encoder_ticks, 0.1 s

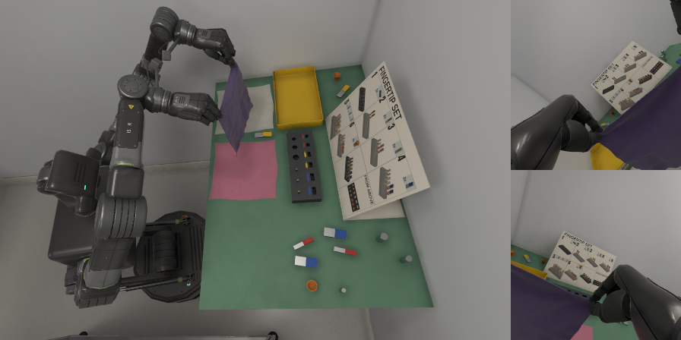R joints 153 -14 -90 63 74 -99 96, 544 146 292, 44 2 -90, 84 -38 40, 0, tips 14 39 125, 17 52 126, 6 45 62, -10 43 56, -22 42 51. L joints 127 57 -61 80 87 -76 0, 619 342 295, 42 -8 -91, -82 39 -41, 0, tips 10 -42 124, 17 -49 125, 6 -45 63, -10 -43 56, -22 -42 51. Torso joints 114. Base. Camera 641 -347 846, -4 46 -89, 97 -20 -14
3789,1892,1025,2767,2887,924,3141,0,14,39,125,17,52,126,6,45,62,-10,43,56,-22,42,51,3487,2698,1358,2963,3040,1183,2047,0,10,-42,124,17,-49,125,6,-45,63,-10,-43,56,-22,-42,51,114,0,0,2048

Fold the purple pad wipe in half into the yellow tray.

3792,1866,1012,2734,2887,925,3135,0,16,56,120,19,37,120,6,45,62,-10,44,56,-22,42,51,3478,2704,1357,2958,3031,1197,2041,0,16,-57,119,19,-36,119,6,-45,63,-10,-43,56,-21,-42,51,115,0,0,2048
